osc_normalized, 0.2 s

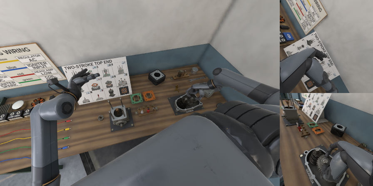R 269 -542 100, -25 30 -92, 95 28 -16, 13, tips 18 25 109, 26 65 110, 6 45 64, -14 43 56. L 549 0 357, 37 -92 -10, -83 -38 40, 96, tips 17 13 122, 29 -106 123, 6 -107 125, -18 -107 121. Base. Camera 112 -34 739, 48 -27 -83, -48 -88 0

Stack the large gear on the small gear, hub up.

[-0.001, -0.001, -0.080, 0.000, 0.000, 0.000, 1.00, 0.000, 0.000, 0.000, 0.000, 0.000, 0.000, 0.000, 0.000, 0.000, 0.000, 0.000, 0.000, 0.000, 0.000, 0.000, 0.000, 0.000, 0.000, -1.00, 0.000, 0.000, 0.000, 0.000, 0.000, 0.000, 0.000, 0.000, 0.000, 0.000, 0.000, 0.000, 0.000, 0.000, 0.000]
